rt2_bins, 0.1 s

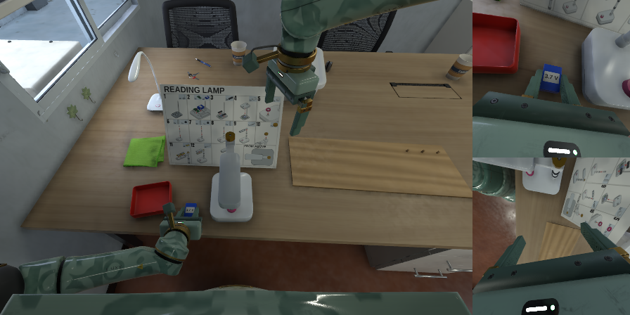R 490 -109 347, 1 0 -100, 92 38 1, 110. L 379 153 18, 77 -2 -64, -2 -100 1, 35. Base. Head 0 54. Camera 119 0 679, 59 0 -81, 0 -100 0

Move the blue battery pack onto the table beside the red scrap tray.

0 128 128 128 128 128 128 0 128 128 128 128 127 128 140 128 128 128 128 128
